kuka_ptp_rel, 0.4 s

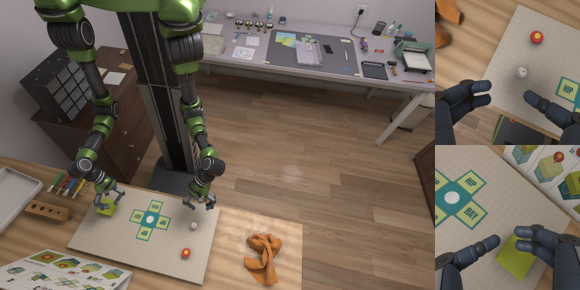R joints -10 0 99 36 -93 48, 522 -68 912, 50 17 -85, 65 -72 24, 20, tips 0 -19 130, 12 18 130, -12 18 131. L joints 31 -11 112 44 -88 71, 458 340 930, 40 13 -91, 31 -95 -1, 45, tips 0 32 130, 12 -31 130, -12 -31 130. Torso joints 742. Base. Camera 820 492 1940, -58 -12 -81, -20 98 0

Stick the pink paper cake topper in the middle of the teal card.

R: PTP_REL {A1 -0.15, A2 -0.11, A3 0.20, A4 -0.07, A5 0.04, A6 0.14}
R: GRIP(20.0)
L: PTP_REL {A1 0.22, A2 -0.05, A3 0.04, A4 0.11, A5 -0.13, A6 -0.16}
L: GRIP(45.5)
SET_base({forward 17.3, left -23.3, turn_left -0.98})
